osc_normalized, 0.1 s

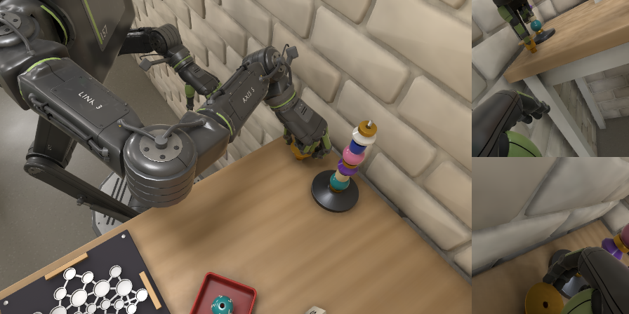R 544 -152 947, 3 -2 -100, 92 -38 3, 50, tips 15 13 124, 24 78 125, 6 79 125, -10 40 62, -21 39 56. L 289 -7 862, 16 -28 -95, -87 41 -27, 96, tips 15 12 123, 21 -106 124, 4 -106 125, -13 -107 122, -28 -104 102. Base. Camera 434 -613 1553, -6 56 -83, 99 11 1

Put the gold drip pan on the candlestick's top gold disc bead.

[0.001, 0.000, 0.006, 0.000, 0.000, 0.000, 0.25, 0.000, 0.000, 0.000, 0.000, 0.000, 0.000, 0.000, 0.000, 0.000, 0.000, -0.001, -0.008, 0.000, 0.000, 0.000, 0.000, 0.000, 0.000, 0.000, 0.000, 0.000, -1.00, 0.000, 0.000, 0.000, 0.000, 0.000, 0.000, 0.000, 0.000, 0.000, 0.000, 0.000, 0.000, 0.000, 0.000, 0.000, 0.000, 0.000, 0.000]
